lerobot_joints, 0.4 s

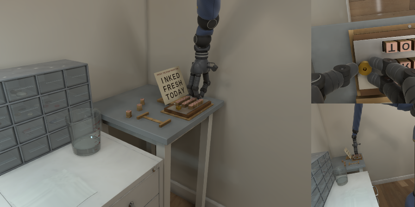R joints 9 120 -118 92 16 26 64, -139 -993 47, -1 0 -100, 94 34 -1, 16, tips 0 -20 177, 15 19 178, -15 18 178. Torso joints 676. Base. Camera 445 -89 409, -34 -87 -36, -93 37 -1
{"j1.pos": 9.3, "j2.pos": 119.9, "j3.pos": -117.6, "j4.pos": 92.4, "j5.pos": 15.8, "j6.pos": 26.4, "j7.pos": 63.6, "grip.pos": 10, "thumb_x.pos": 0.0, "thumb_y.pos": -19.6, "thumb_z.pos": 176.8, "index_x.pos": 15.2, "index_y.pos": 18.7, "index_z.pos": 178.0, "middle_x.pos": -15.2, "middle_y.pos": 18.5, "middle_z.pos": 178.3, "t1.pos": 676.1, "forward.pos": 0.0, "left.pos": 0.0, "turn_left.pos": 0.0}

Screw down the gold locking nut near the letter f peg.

{"j1.pos": 12.7, "j2.pos": 120.7, "j3.pos": -117.8, "j4.pos": 92.5, "j5.pos": 12.0, "j6.pos": 27.0, "j7.pos": 78.7, "grip.pos": 0, "thumb_x.pos": 0.0, "thumb_y.pos": -5.8, "thumb_z.pos": 170.9, "index_x.pos": 15.2, "index_y.pos": 8.8, "index_z.pos": 173.7, "middle_x.pos": -15.2, "middle_y.pos": 8.2, "middle_z.pos": 173.6, "t1.pos": 676.1, "forward.pos": 0.0, "left.pos": 0.0, "turn_left.pos": 0.0}
